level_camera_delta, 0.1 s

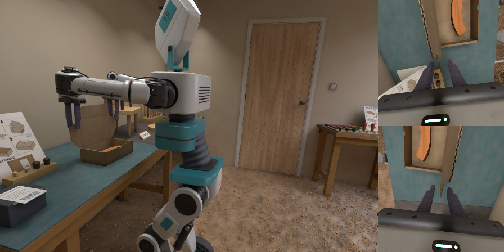R -481 228 1297, 0 100 0, -95 0 31, 36. L -576 229 1003, 0 100 0, 95 0 -31, 40. Base. Camera 434, 1 20 98, 100 -5 0

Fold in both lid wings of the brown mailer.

R500499500500500500468 L500499499500500500460 B500500500
